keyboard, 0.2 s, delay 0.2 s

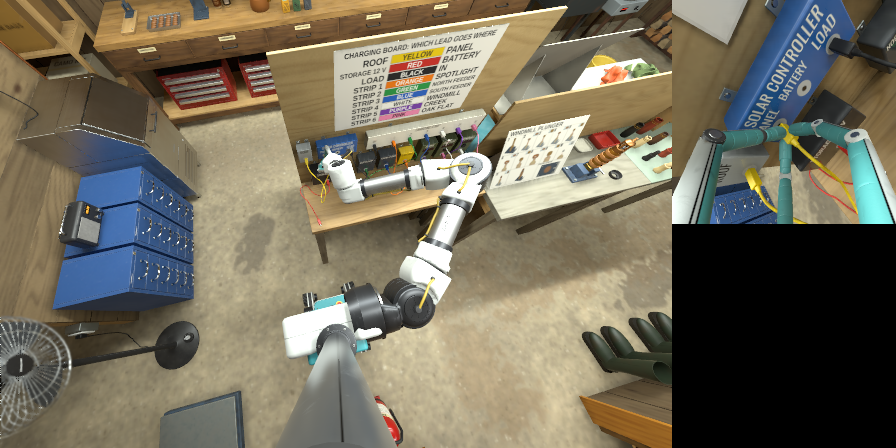R -46 799 640, -22 64 74, 18 77 -61, 6, tips 0 -3 197, 10 7 198, -9 8 198. Base. Camera 1048, 0 93 38, 100 0 0

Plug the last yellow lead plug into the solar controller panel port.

> r1 w2 z14
